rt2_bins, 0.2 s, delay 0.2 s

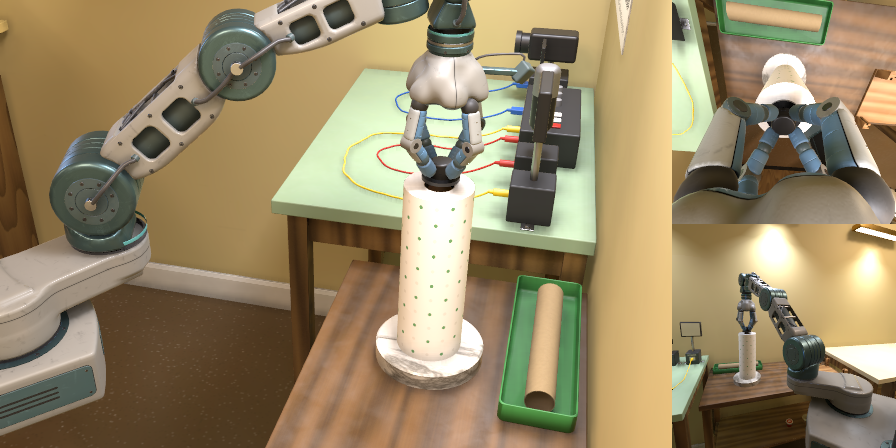R 640 -177 1106, 0 0 -100, -100 -7 0, 27, tips 0 -23 157, 23 0 157, 0 22 157, -23 0 157. Base. Camera -3 -954 1592, 45 74 -51, 85 -52 0

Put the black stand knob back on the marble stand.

0 128 128 128 128 128 147 205 128 123 129 135 129 130 128 135 130 121 129 130 128 128 128
